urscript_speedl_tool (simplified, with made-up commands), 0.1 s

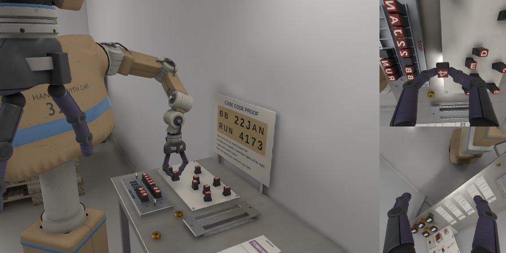R -164 150 304, 0 100 0, 28 0 96, 126, tips 0 -74 146, 0 74 147. L -57 543 1070, 1 100 0, 90 -1 45, 17, tips 0 17 145, 0 -16 146. Base. Camera 630, 0 30 95, 100 0 0

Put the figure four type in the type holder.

right: speedl(in_tool([0.000, 0.000, 0.000, 0.00, 0.00, 0.00]), a=5)
right: rq_move(0)
right: set_thumb([0.000, 0.000, 0.000])
right: set_index([0.000, 0.000, 0.000])
left: speedl(in_tool([0.087, -0.233, -0.004, 0.00, 0.00, 0.00]), a=5)
left: rq_move(251)
left: set_thumb([0.000, 0.000, 0.000])
left: set_index([0.000, 0.000, 0.000])
set_base([0.000, 0.000, 0.00])
